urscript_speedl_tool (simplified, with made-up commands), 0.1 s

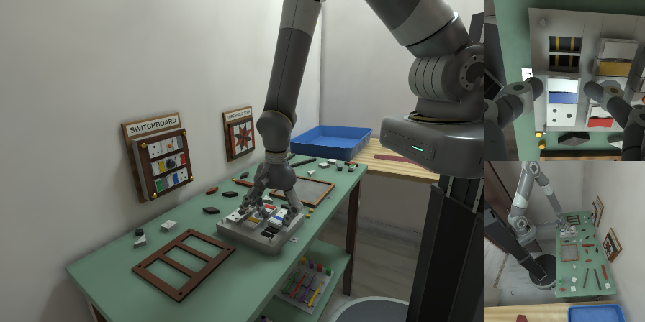R 68 400 638, -4 100 3, -79 -5 61, 47, tips 0 -37 175, 30 100 174, 0 34 177, -30 100 174. Base. Camera 1291, -2 33 94, 100 8 0

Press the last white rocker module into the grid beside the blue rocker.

speedl(in_tool([0.011, 0.005, -0.025, 0.19, 0.05, 0.10]), a=5)
rq_move(174)
set_thumb([0.000, 0.000, 0.000])
set_index([0.000, 0.059, -0.044])
set_middle([0.000, 0.000, 0.000])
set_ring([0.000, 0.058, -0.044])
set_base([0.000, 0.000, 0.00])
